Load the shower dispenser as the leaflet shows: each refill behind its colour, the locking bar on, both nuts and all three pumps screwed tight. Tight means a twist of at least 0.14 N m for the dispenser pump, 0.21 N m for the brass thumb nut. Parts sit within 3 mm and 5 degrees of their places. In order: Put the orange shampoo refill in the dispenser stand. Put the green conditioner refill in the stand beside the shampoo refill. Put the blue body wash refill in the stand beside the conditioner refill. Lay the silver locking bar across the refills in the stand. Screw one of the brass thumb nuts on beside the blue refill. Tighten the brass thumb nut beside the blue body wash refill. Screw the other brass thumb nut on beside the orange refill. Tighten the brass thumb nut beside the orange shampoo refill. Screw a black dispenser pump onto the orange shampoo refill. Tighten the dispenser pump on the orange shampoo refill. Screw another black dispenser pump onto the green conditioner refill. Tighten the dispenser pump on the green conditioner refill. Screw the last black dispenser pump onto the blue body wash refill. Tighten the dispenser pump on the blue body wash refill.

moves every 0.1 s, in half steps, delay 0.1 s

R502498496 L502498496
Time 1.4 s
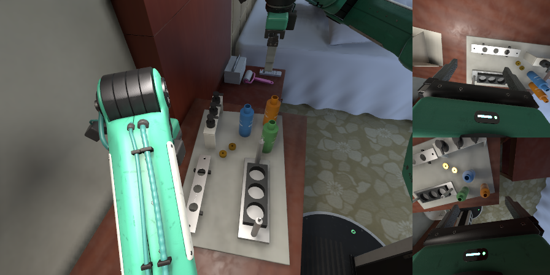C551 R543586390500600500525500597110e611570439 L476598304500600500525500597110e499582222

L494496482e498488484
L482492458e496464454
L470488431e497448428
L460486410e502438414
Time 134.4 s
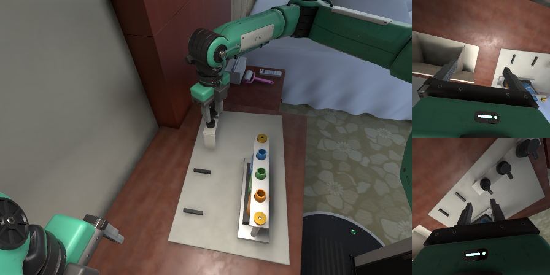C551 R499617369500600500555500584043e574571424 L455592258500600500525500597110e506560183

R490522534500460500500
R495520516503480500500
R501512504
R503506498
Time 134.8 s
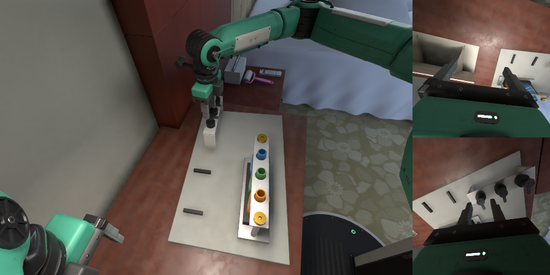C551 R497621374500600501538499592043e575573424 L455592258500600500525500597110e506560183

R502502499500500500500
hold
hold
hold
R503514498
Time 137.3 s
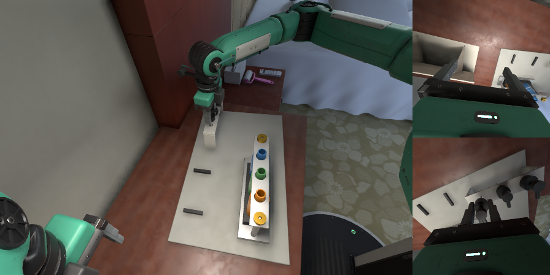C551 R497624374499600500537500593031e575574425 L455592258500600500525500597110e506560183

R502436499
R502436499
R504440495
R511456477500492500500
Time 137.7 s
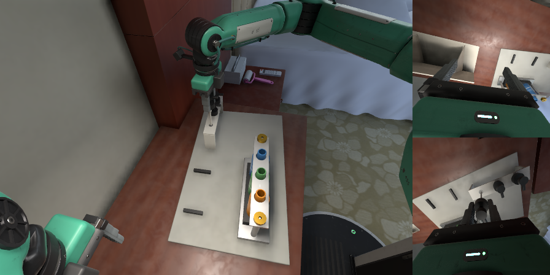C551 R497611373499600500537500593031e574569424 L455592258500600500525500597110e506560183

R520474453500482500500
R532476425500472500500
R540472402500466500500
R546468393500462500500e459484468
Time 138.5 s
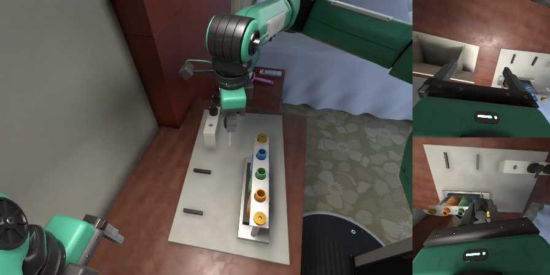C551 R513598335500600500489500599031e560561412 L455592258500600500525500597110e506560183

R546468393498462501500e456448443
R547468394497462500500
R545472398499462498500
R537482414500468500500
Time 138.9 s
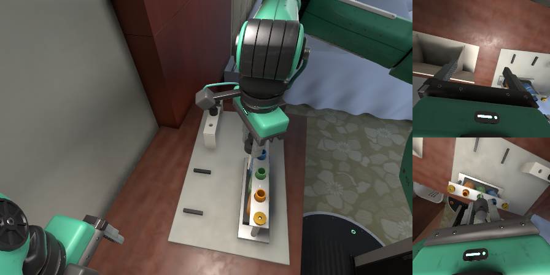C551 R523592311500600500460500592031e550552398 L455592258500600500525500597110e506560183

R529494435498476501500
R519510464497486500500
R507522490
R501518502500500500500
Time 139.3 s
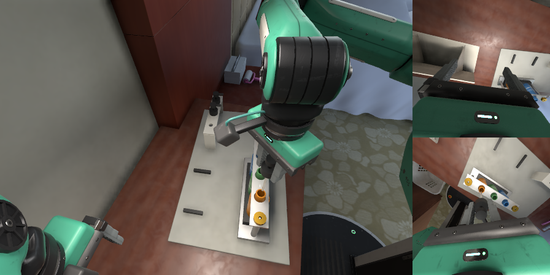C551 R527594302500600499450501586031e545553392 L455592258500600500525500597110e506560183

R502508503
hold
R503500500
hold
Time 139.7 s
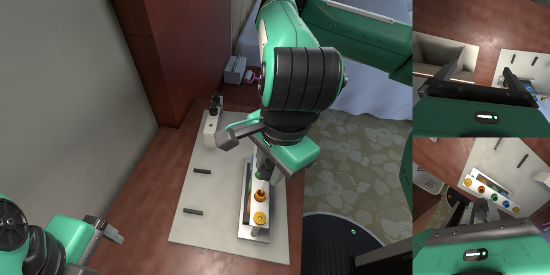C551 R527595302500600500450500586031e545554392 L455592258500600500525500597110e506560183

hold
hold
R501510502
R501524502500500503500
R501544502
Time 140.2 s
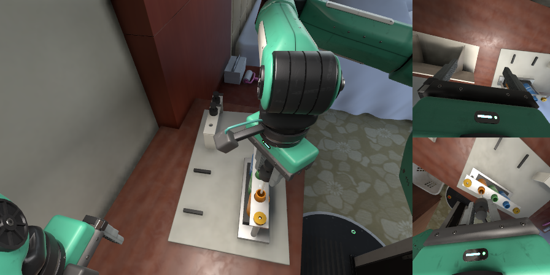C551 R526598302500600500450500586031e545555392 L455592258500600500525500597110e506560183

R501558502
R501566502e498536504
R503564500e498532501
R504550502
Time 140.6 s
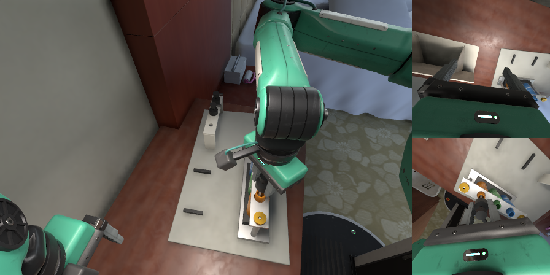C551 R526612302499600500450500586031e545563393 L455592258500600500525500597110e506560183

R503536500
R503520500
R503508500
R501502502
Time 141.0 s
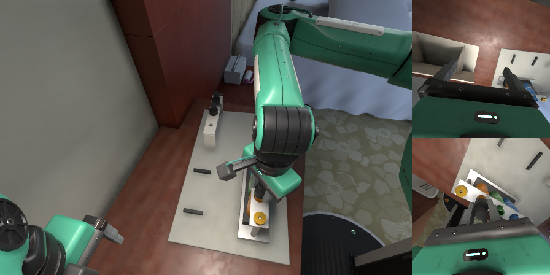C551 R526618302499600499450500586031e545566393 L455592258500600500525500597110e506560183

hold
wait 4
R504500502
R504504502
R503508500
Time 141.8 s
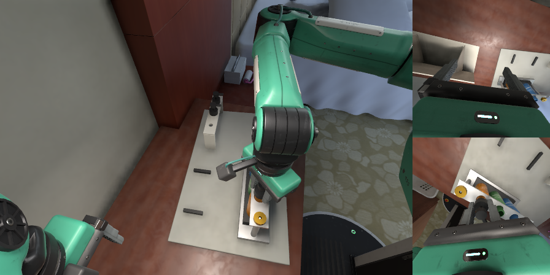C551 R526618302499600499450500586031e545566393 L455592258500600500525500597110e506560183

R503508500
R503508500
R503510500
R503510500
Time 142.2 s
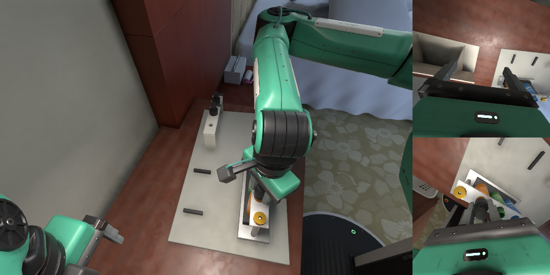C551 R527620302499600499450500586031e545568393 L455592258500600500525500597110e506560183

R503498500
hold
hold
hold
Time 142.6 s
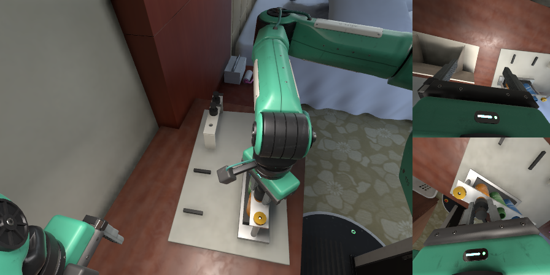C551 R527621302499600499450500586031e545568393 L455592258500600500525500597110e506560183

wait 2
R501498502500502500500
R501500502500532500500
R503502500499568498500
R503504500499586498500
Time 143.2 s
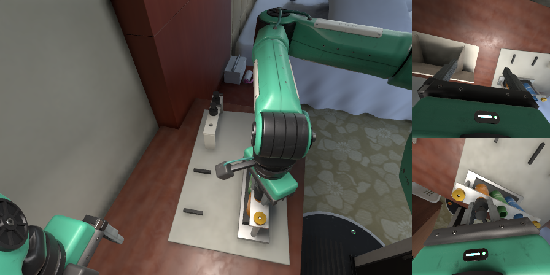C551 R526621302499600499473500596031e545568393 L455592258500600500525500597110e506560183

R503504500499590498500
R503504500497590500500
R503502500497590500500
R503502500497590500500
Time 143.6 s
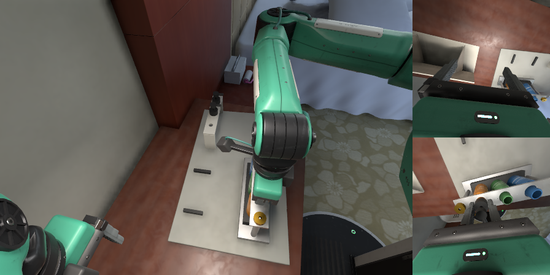C551 R526621302499600500540500592031e545567393 L455592258500600500525500597110e506560183

R502504499497590500500
R502502499497590500500
R502502499496590501500
R502502499496592501500
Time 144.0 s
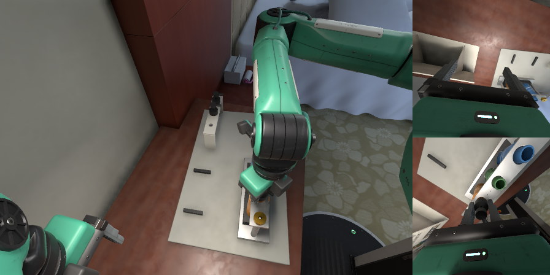C551 R527621302500600500589500545031e544567393 L455592258500600500525500597110e506560183

R502502499496592501500
R502502499497590502500
R500502500497590502500
R500502500498590501500
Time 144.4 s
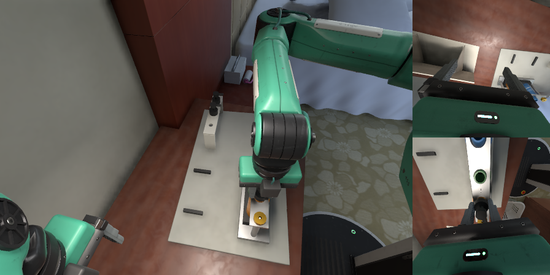C551 R527621302500600500598500478031e545568393 L455592258500600500525500597110e506560183

R500502500498590501500
R500504500498590501500
R501504502498592501500
R501502502498592501500
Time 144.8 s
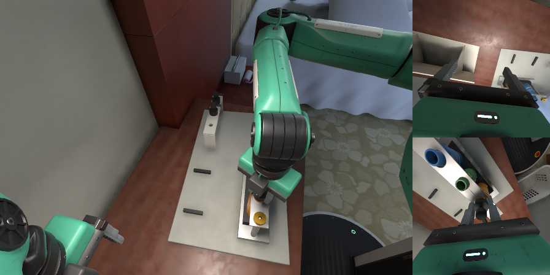C551 R527621302500600499561500421031e545568393 L455592258500600500525500597110e506560183

R500502500498590501500
R500502500498590501500
R501502502498590501500
R501504502498590501500
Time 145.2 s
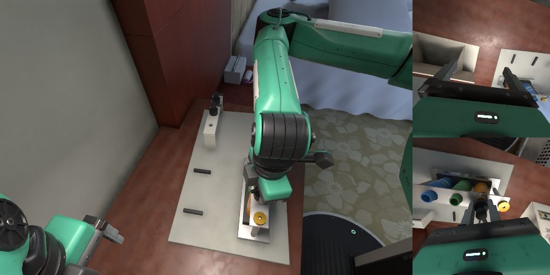C551 R527621302499600500497499400031e545568393 L455592258500600500525500597110e506560183

R501502502498592501500
R501504502498592501500
R501502502498590501500
R501502502498590501500
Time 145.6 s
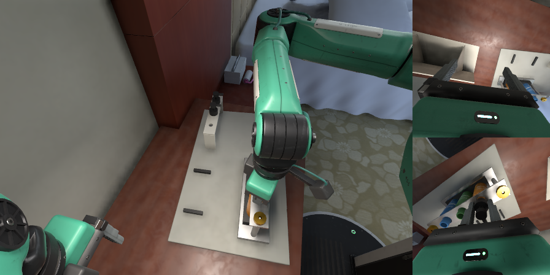C551 R527621302499600500434499425031e545568393 L455592258500600500525500597110e506560183

R501504502498590501500
R500504500498590501500
R500502500498586501500
R500502500498556501500
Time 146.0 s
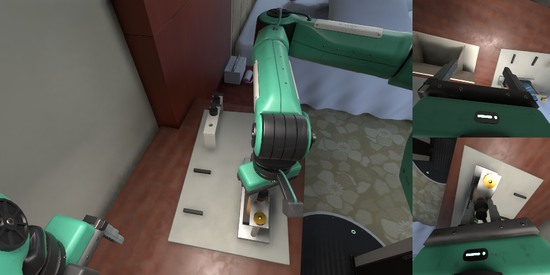C551 R527621302500600500402500482031e544568393 L455592258500600500525500597110e506560183

R501502502498522501500
hold
hold
R500500500
R500498500498500501511
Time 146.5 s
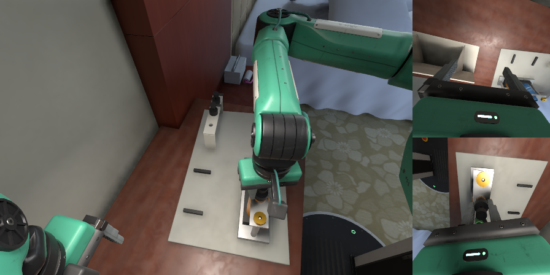C551 R527621302500600500400500492031e545568393 L455592258500600500525500597110e506560183

hold
hold
hold
R504494502501494502500
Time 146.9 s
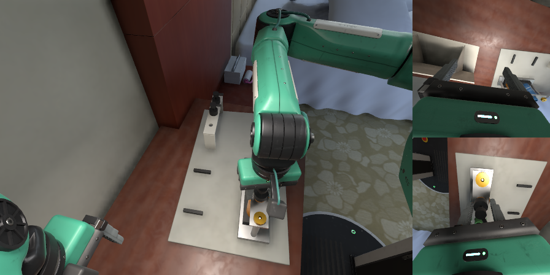C551 R526621302500600499400500492042e545568393 L455592258500600500525500597110e506560183

R504472502500470500500
R503448500499440498500
R503440500500416500500
R503446500500400500500
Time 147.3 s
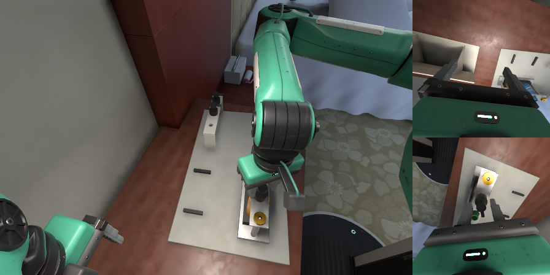C551 R526612302500600499412500453042e545564393 L455592258500600500525500597110e506560183

R503464500500392500500
R501484502500390500500
R503496500500388500500
R504500502500386500500
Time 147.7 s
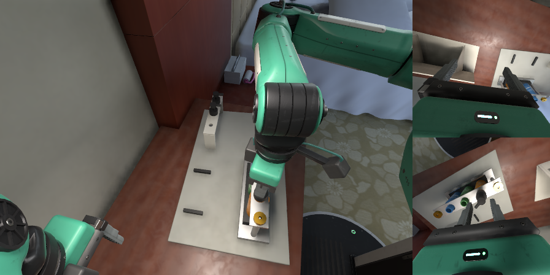C551 R526607302501600499476500403042e544564392 L455592258500600500525500597110e506560183

R503498500498386501500
R503498500498388501500
R504500502500388500500
R501500502500388500500
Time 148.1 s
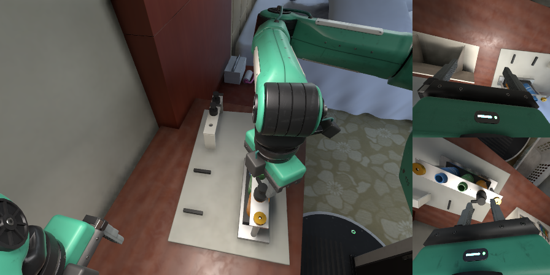C551 R527607302501600500559499419042e544567392 L455592258500600500525500597110e506560183

R500498500498388501500e502484503
R503500500498386501500e505474506
R504512502500388500500
R503528500500392500500
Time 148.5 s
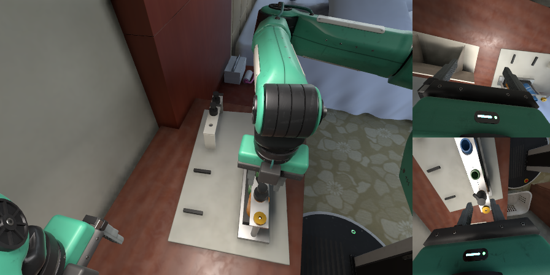C551 R527609302501600500600499492042e544565392 L455592258500600500525500597110e506560183

R501542502500408500500
R501552502500430500500
R503544500498460501500
R504528502
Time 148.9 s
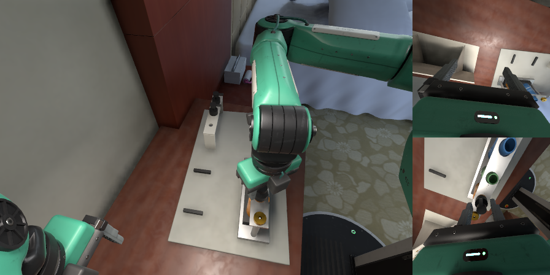C551 R526619302501600500590499544042e544573392 L455592258500600500525500597110e506560183

R504516502500498500500
R503506500500500500460
R500500500500500500460
R501500502500500500468
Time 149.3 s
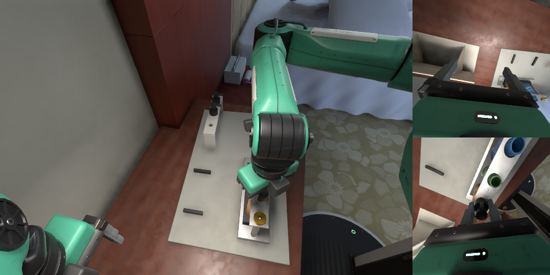C551 R527621302501600500589499545031e544574393 L455592258500600500525500597110e506560183

hold
hold
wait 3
R503500500501522502500
R503500500501560502500
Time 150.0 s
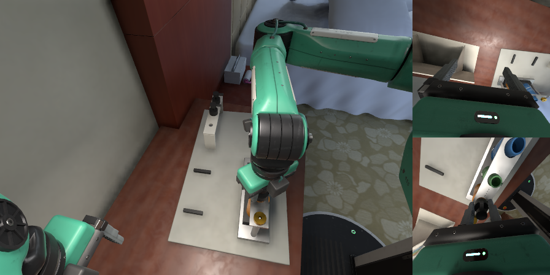C551 R527621302501600500592499539031e544574392 L455592258500600500525500597110e506560183

R501502502501586502500
R501502502501592502500
R501502502501592502500
R501502502501594502500
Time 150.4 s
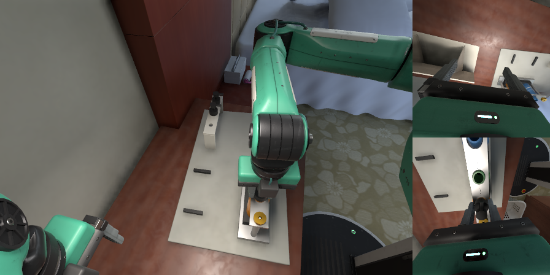C551 R527621302502600500596499473031e544574392 L455592258500600500525500597110e506560183

R502502503503594500500
R502502503503594500500
R501502502503594500500
R502502503503594500500
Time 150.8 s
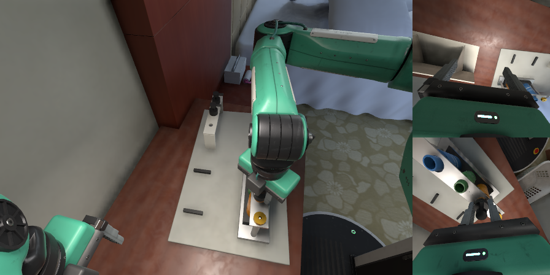C551 R527621302502600500555499416031e544575392 L455592258500600500525500597110e506560183

R501502504503594500500
R501502504504594502500
R502504503504594502500
R502504503503592500500
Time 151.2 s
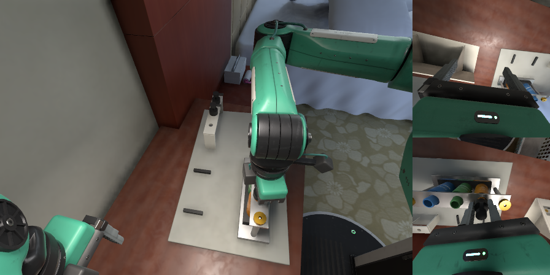C551 R527621302502600500486500401031e544575393 L455592258500600500525500597110e506560183

R502502503503592500500
R504502505504594499500
R505504504503594498500
R505504504502594499500
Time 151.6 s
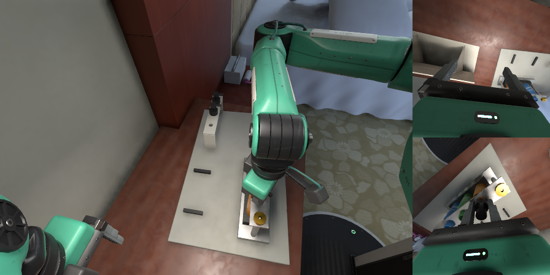C551 R527621302501600499425501434031e545575393 L455592258500600500525500597110e506560183

R505504504502594499500
R505502504503592498500
R505502504503564498500
R505502504502528499500
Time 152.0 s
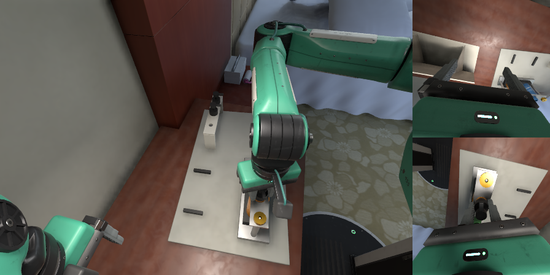C551 R527621302501600500400501490031e544575393 L454592258500600500525500597110e506560183

hold
hold
hold
R505500504500500497511
hold
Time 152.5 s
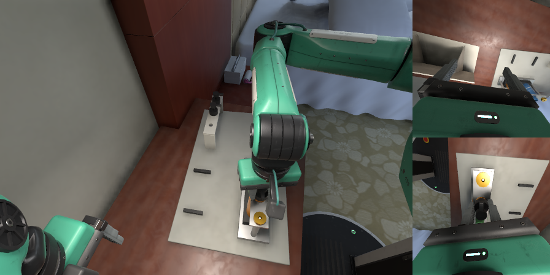C551 R527621302501600500400501493031e545575393 L455592258500600500525500597110e506560183

hold
hold
R503494500500496500500
R503472500500486500500
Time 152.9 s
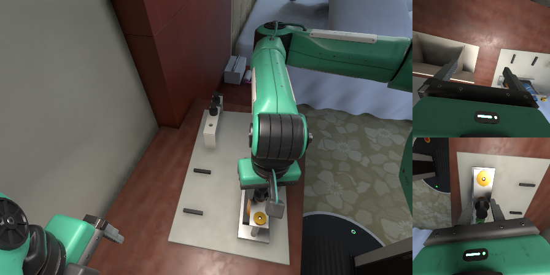C551 R527622303502600500400502493042e545575393 L455592258500600500525500597110e506560183

R503448500501476502500
R503440500501466502500
R502446499498454501500e501452502
R503464500500428500500e502454503
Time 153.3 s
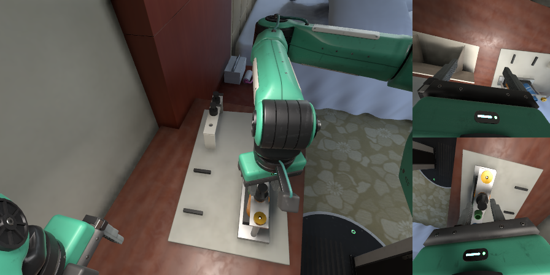C551 R527611302502600500404502472042e544567392 L455592258500600500525500597110e506560183

R501482502500406500500e500478497
R501496502500396500500
R501498502500394500500
R503498500500394500500
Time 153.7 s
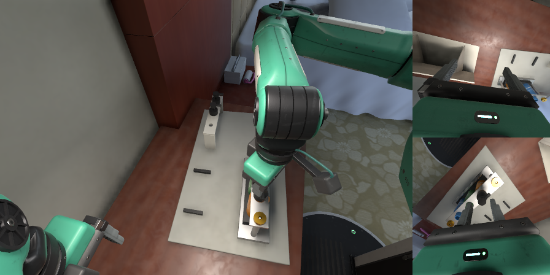C551 R527608302501600501446501416042e544565392 L455592258500600500525500597110e506560183

R503498500498394501500
R503500500498394501500
R503500500500394500500e500502500
R503498500500394500500e504478505
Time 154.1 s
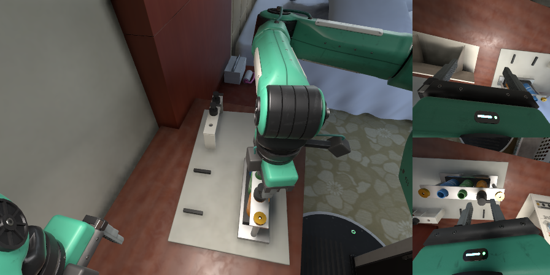C551 R527608302500600501524501403042e544567392 L455592258500600500525500597110e506560183

R503498500498394501500
R503498500498394501500
R501500502500394500500e500508500
R501498502500394500500
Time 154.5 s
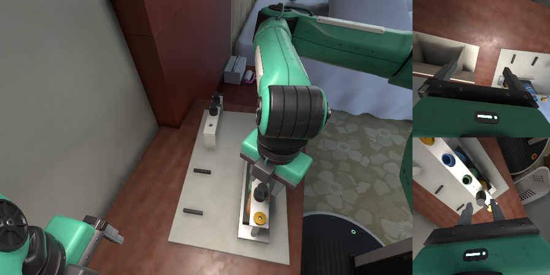C551 R527608302500600500587500451042e544565392 L455592258500600500525500597110e506560183

R503498500498394501500
R503498500498392501500
R504500502500394500500
R503498500500394500500
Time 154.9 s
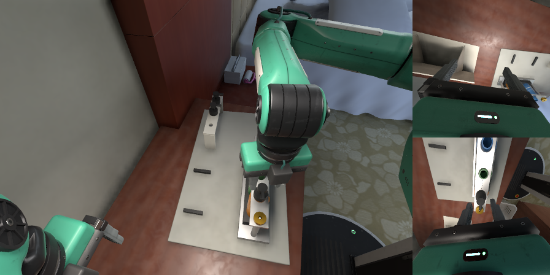C551 R527608302499600499595501530042e544568392 L455592258500600500525500597110e506560183

R503498500500394500500
R503498500500394500500e502486503
R503500500500394500500e504472505
R501498502500394503500
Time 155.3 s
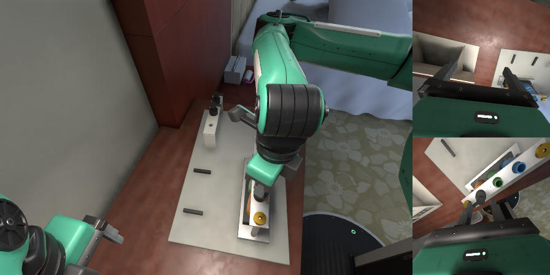C551 R527608302501600499544501590042e544566393 L455592258500600500525500597110e506560183

R503498500498394501500
R504500502500394500500
R501498502500392500500
R503498500500392500500
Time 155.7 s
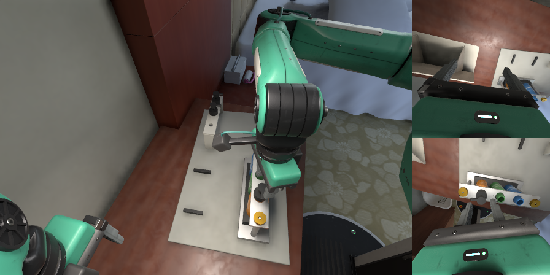C551 R527608302501600499464502593042e544568392 L455592258500600500525500597110e506560183

R503500500500398500500
R504514502501420502500
R504528502501444502500
R501542502500460500500
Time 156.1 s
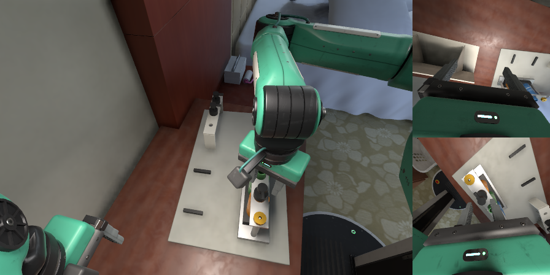C551 R527610302501600500413501550042e544572392 L455592258500600500525500597110e506560183

R501550502500470500500
R503544500500484500500
R503530500498494501500
R503516500
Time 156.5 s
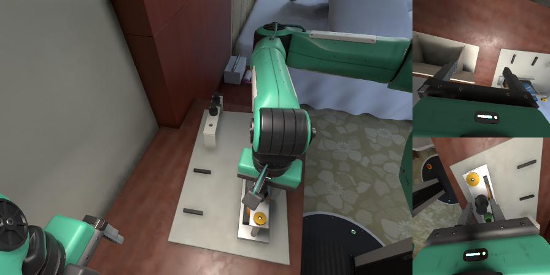C551 R527620302502600500405502532042e544578392 L455592258500600500525500597110e506560183

R503506500500502500460
R501500502500502500460
R501500502500500500464
hold
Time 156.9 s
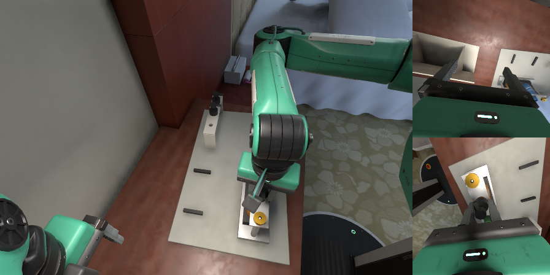C551 R527622302502600500405502532031e545578393 L455592258500600500525500597110e506560183

hold
hold
R503500500500520500500
R503500500500558500500
R504502499501582502500
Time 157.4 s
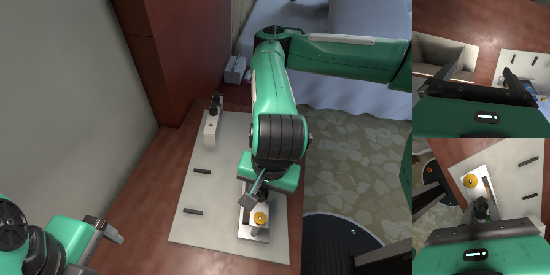C551 R527622302502600499414502551031e545578392 L455592258500600500525500597110e506560183

R504502499503590500500
R503502500502590499500
R503502500502590499500
R503504500502590499500
